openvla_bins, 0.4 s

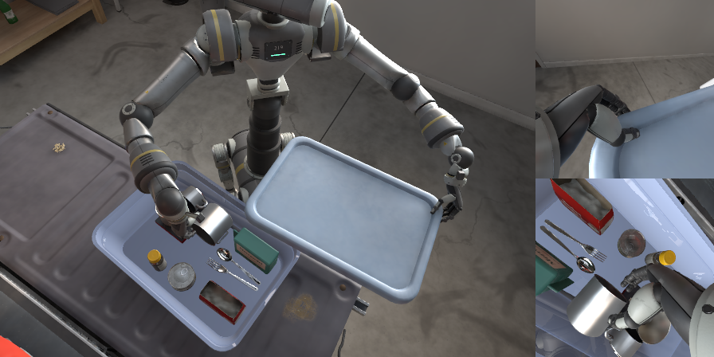R -225 141 1045, 36 -5 93, -48 85 23, 50, tips 13 8 104, 20 71 105, 5 71 105, -8 34 56, -18 33 50. L 570 124 1115, -68 68 28, -72 -69 -8, 25, tips 15 -19 104, 17 -57 106, 4 -56 107, -10 -47 101, -23 -50 91. Camera 1132, 5 -53 -85

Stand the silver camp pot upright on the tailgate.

134 130 146 128 127 126 152 128 130 128 128 128 128 128 127 128 128 128 128 128 128 128 128 128 128 128 128 128 30 126 135 134 128 124 131 128 126 129 128 128 129 128 129 128
